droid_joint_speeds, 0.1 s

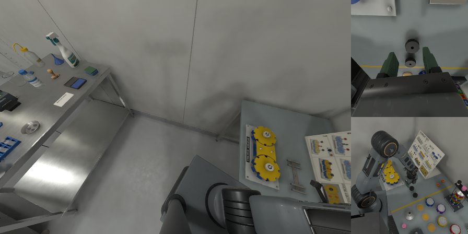R joints 60 29 125 1 27 -88, 240 -314 933, 0 1 -100, 45 -89 -1, 58. Torso joints 588. Base. Camera -3 204 1600, 43 28 -86, 55 -84 0

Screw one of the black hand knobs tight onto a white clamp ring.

[0.05, 0.15, -0.10, -0.09, -0.02, 0.00, 0.38, 0.000, 0.000, 0.000, 0.00]
